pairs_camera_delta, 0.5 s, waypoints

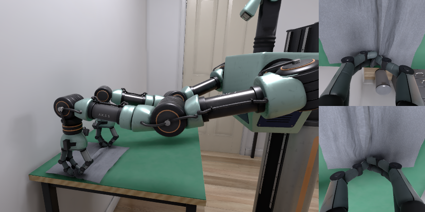R -246 177 802, -3 97 25, -98 -8 19, 1, tips 0 -16 141, 12 -3 141, -12 7 141. L -288 226 606, -3 97 25, 98 8 -18, 2, tips 0 16 140, 12 3 140, -12 -10 142. Base. Camera 386, 2 -97 -24

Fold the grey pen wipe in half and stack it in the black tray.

R: position x=+1 y=+3 z=+1 rotation rx=+0.0 ry=+0.0 rz=+0.1 grip=-1 thumb thumb_x=+0 thumb_y=+15 thumb_z=-5 index index_x=+0 index_y=-15 index_z=-5 middle middle_x=+0 middle_y=-10 middle_z=-1 | L: position x=+1 y=+3 z=+1 rotation rx=+0.0 ry=+0.0 rz=+0.1 grip=-2 thumb thumb_x=+0 thumb_y=-15 thumb_z=-4 index index_x=+0 index_y=+14 index_z=-3 middle middle_x=+0 middle_y=+12 middle_z=-2 | base forward=+0 left=+0 turn_left=+0.0
